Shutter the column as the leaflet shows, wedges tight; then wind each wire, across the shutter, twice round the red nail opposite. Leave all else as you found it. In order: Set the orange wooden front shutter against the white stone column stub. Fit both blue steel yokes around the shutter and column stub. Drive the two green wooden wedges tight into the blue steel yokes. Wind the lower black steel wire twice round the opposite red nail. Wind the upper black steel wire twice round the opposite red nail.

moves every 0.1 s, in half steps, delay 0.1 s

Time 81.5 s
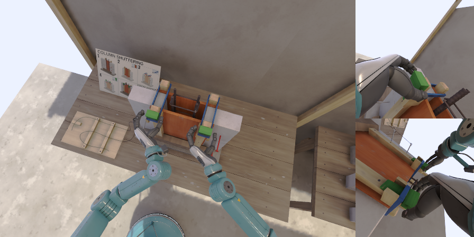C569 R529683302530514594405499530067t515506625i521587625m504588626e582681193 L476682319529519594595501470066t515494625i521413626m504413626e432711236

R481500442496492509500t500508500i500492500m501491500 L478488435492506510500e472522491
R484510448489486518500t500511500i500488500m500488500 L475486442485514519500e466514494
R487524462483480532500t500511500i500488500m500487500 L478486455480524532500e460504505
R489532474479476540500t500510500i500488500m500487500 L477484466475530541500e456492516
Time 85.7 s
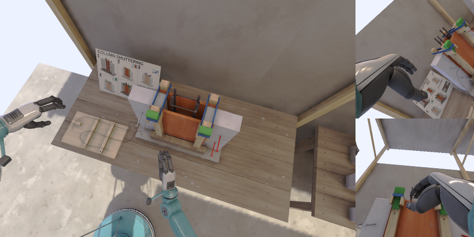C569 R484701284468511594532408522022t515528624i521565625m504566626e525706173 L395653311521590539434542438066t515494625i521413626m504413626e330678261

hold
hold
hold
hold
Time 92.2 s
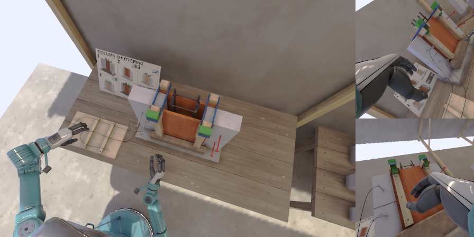C569 R472753293481486597581441507022t515528624i521565625m504566626e483799181 L392712310528588538429546447066t515494625i521413626m504413626e325742277

R447498536495510565500e430496574 L487498497504514495500
R443502538490508564500e435488576 L487498496504512494500
R441510539483506563500e438482577 L489498497504512494500
R440518542476504559500e443476574 L489498497505510493500
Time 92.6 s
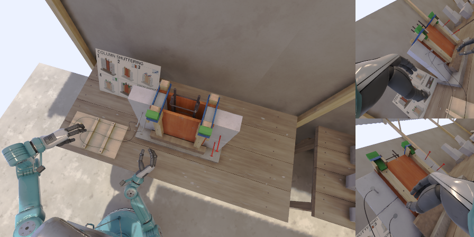C569 R460754301494487599599485504022t515528624i521565625m504566626e469797197 L390712309535586538426550455066t515494625i521413626m504413626e322746274

R440530544470500556500e452468574 L490498498506508495500
R438538545464496552500e460464572 L490498498504508495500
R441548543461494542500e472464564 L493498499503506496500
R448550538462492531500e483468556 L495500498503504496500
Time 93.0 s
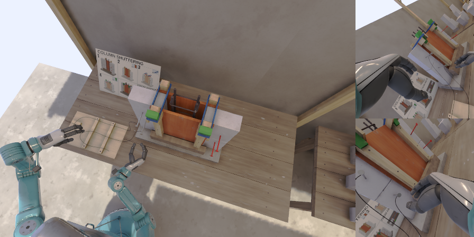C569 R447763310494509599597523504022t515528624i521565625m504566626e460790211 L388711309540583539426554461066t515494625i521413626m504413626e321748273

R463540528470492520500e497474542 L496500497504504498500
R476528519477492512500e505480531 L497500499
R488516511e506488517
hold
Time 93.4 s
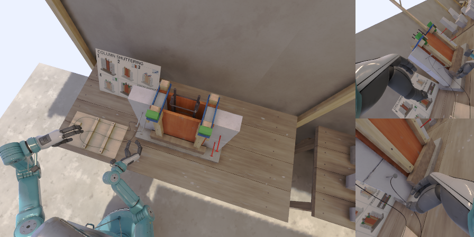C569 R441770314488524596594534503022t515528624i521565625m504566626e460786218 L388711309542582540425556463066t515494625i521413626m504413626e320749272

hold
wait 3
R502500499 L501500497
hold
hold
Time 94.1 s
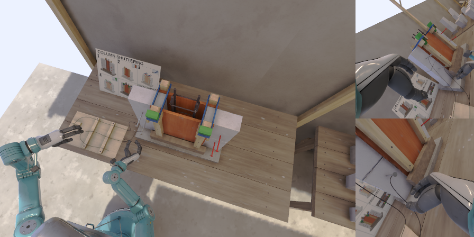C569 R441770314488525596594534504022t515528624i521565625m504566626e461786218 L388711308542582539425556463066t515494625i521413626m504413626e320749272

hold
R497510533505502502500e510486524
R494520564512502505500t500504500i500497500m500497500e521470545
R495520565512500505500t500506500i500495500m500495500e525466545
R497512547508496503500i500495500m500495500e526474534
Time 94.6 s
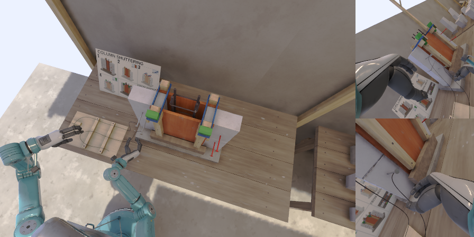C569 R440772323488519597594535504019t515530624i521564625m504564626e464781225 L388711308542582539425555463066t515494625i521413626m504413626e320749272

R498506532507492501500t500505500i500495500m500494500e526484520
R502506521505490502500t500504500i500495500m500494500e528492511
R504504512505490502500t500504500i500495500m500494500e527496504
R505502504504492503500t500505500i500494500m500494500e526498502
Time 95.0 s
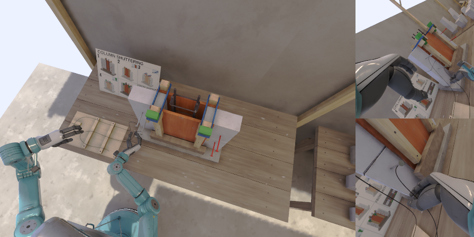C569 R440774329483514597593536511007t515536624i521558626m504557626e469779228 L388711308542582539425556463066t515494625i521413626m504413626e320749272

R504502500503494501500t500505500i500494500m500494500
R508502494502500495500t500505500i500495500e523496506
R513506482499516471500t500503499i500497499m500498499e521476523
R520508469495530446500t501508497i499493497m500496498e514456540
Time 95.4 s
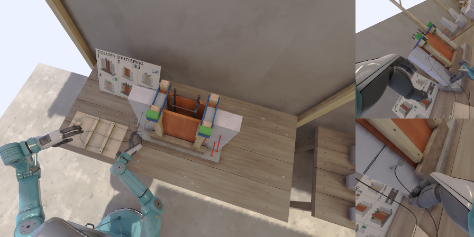C569 R442774328482513598594533513000t515541625i521552626m504551626e474777230 L388711308542582539425556463066t515494625i521413626m504413626e320749272

R532508461490536429500t501514495i499490496m500495498e507450541
R543504456484534421500t502517494i499489496m500494498
R555494454473524424500
R565484456461516432500e548504493
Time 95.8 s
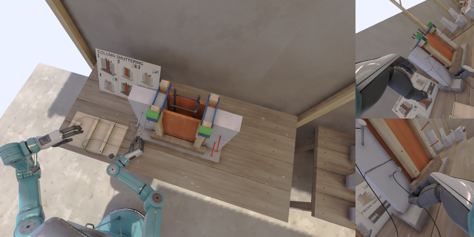C569 R450776320515522596598481489000t515543624i521550625m504548625e477770235 L388711308542582539425556463066t515494625i521413626m504413626e320749272

R573478463461514437500i498489495e557514480
R577478470466510441500t502516494e559520470
R579474475468504447500e570520462
R584470480469496453500e582520454
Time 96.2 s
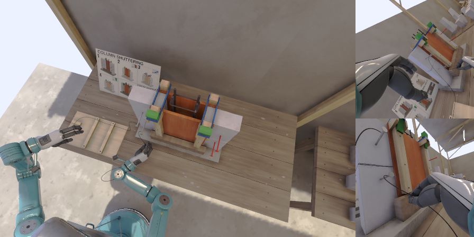C569 R466771312536536586578438493000t514543624i520550625m504547625e490773230 L388711308542582539425556463066t515494625i521413626m504413626e320749272

R585468481468490460500e585518443
R586472483470484468500e591506440
R588478482474478475500e606482439
R589484481475474481500
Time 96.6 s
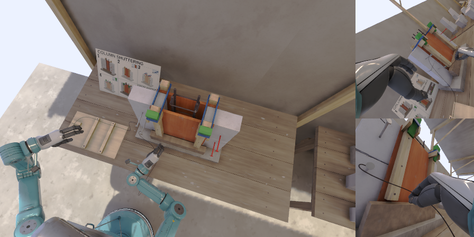C569 R484766308540544581558420515000t514543624i520551625m504547625e510774218 L388711308542582539425556463066t515494625i521413626m504413626e320749272

R587490478478472484500
R587496473481474485500
R589500472484478486500
R583500473487482488500
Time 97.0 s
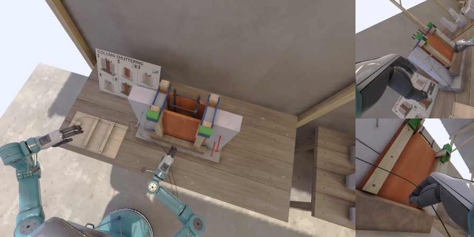C569 R502764303531552580543418537000t514543624i520551625m504547625e531763201 L388711308542582539425556463066t515494625i521413626m504413626e320749272

R553502484493490495500
R520502494497496499500
hold
hold
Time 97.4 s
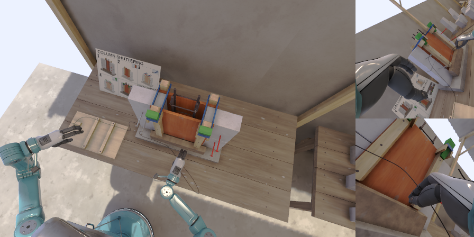C569 R511764300528555579537418544000t514543624i520551625m504548625e536759195 L388711308542582539425556463066t515494625i521413626m504413626e320749272

hold
hold
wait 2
R535502489499498494500
R570504478497496490500e533458450
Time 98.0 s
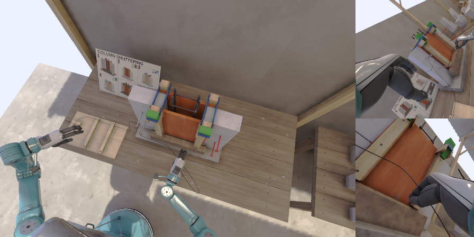C569 R512764300528554579536418544000t514543624i520551625m504548625e537758193 L388711308542582539425556463066t515494625i521413626m504413626e320749272

R585506473496498488500
R583508473498500487500
R581512474501504488500
R583512473503506489500
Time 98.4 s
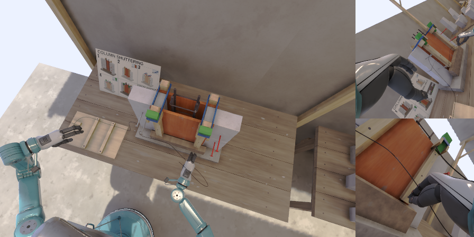C569 R529766295533553578529416545000t514543624i520551625m504548625e543750182 L388711308542582539425556463066t515494625i521413626m504413626e320749272

R584512475503504489500
R584508480503498489500
R586506488502488490500
R586502497501480493500
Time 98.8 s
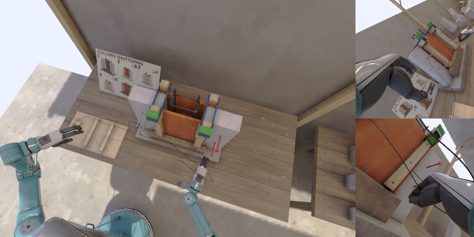C569 R547768290537548580522412543000t514543624i520551625m504548625e545744174 L388711308542582539425556463066t515494625i521413626m504413626e320749272

R574496509493474495500
R560488521485470497500
R552478527480470497500
R548462532477480498500
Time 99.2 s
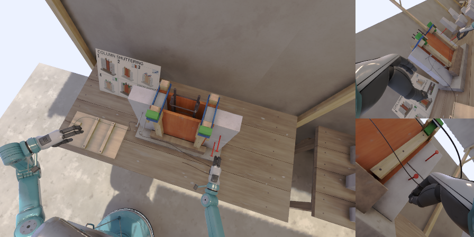C569 R561766293523552582509415552000t514543624i520551625m504548625e546741173 L388711308542582539425556463066t515494625i521413626m504413626e320749272

R542448535476490501500
R523456524485494501500
hold
R497490499t502509497i500493497m501500499
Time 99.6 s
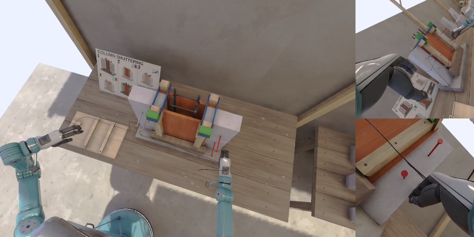C569 R568760298519564575504423564000t514543624i520551625m504548625e546739177 L387711308542582539425556463066t515494625i521413626m504413626e320749272

Rt501504499i501497499m500501500
R491490500t501501499i501499499m500502500
Ri501498499
hold
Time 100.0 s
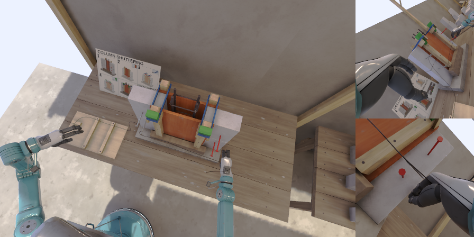C569 R569760298519564575504423564000t515542624i521552626m504550625e546739177 L388711308542582539425556463066t515494625i521413626m504413626e320749272

Rm500499500
Rt500503499
R490502498503498505500
R496528497503500505500
R504546494504502507500e496516502
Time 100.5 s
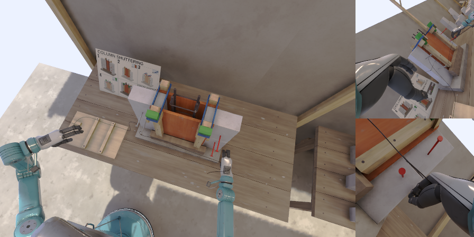C569 R570762298520563575505423564000t515542624i522552625m504549625e546740178 L388711308542582539425556463066t515494625i521413626m504413626e320749272

R510552488504504507500
R514544493506504504500i499497499
R522534513509504500500
R527520536511502499500
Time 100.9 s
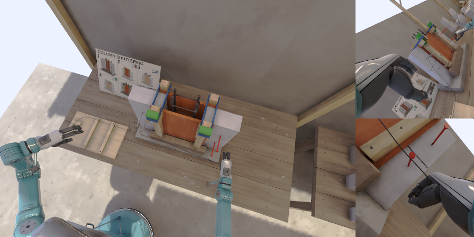C569 R574772298524562575508422562000t515542624i522552625m504549625e544745181 L388711308542582539425556463066t515494625i521413626m504413626e320749272

R529508553514502497500
R526496559513500495500
R518486558509498495500t501505499i500495499m500498500
R513482543t501511496i499491497m501496498
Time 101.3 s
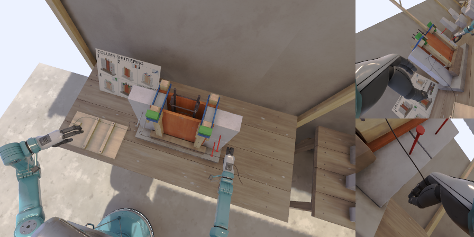C569 R581774308528556578507417556000t515542624i521552625m504549625e541748195 L388711308542582539425555463066t515494625i521413626m504413626e320749272

R506488521t502515494i499488495m501495497
Rt502515494
Rt502515495i498489496m500496498
hold
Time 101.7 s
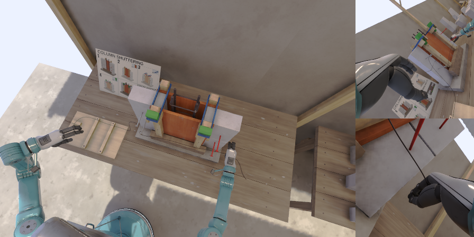C569 R583772313529555579506417556000t515544623i523550625m504548624e540747199 L388711308542582539425556463066t515494625i521413626m504413626e320749272

Rt502514495
Rt502515494i498488495
Rm501495498
hold
R490496489499498503500
